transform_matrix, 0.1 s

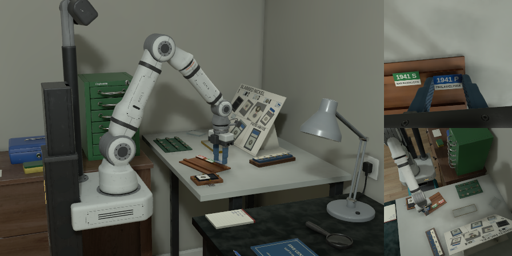R 506 61 40, 0 0 -100, 30 -96 0, 43. Base. Camera -278 -1703 681, 34 91 -25, 94 -35 0
matrix: 0.955 0.296 0.001 0.506 0.296 -0.955 0.003 0.061 0.002 -0.003 -1.000 0.040; gripper: 0.043
base: 0.000 0.000 0.000

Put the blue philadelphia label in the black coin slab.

matrix: 0.976 0.220 0.001 0.485 0.220 -0.975 0.003 0.033 0.001 -0.003 -1.000 0.050; gripper: 0.041
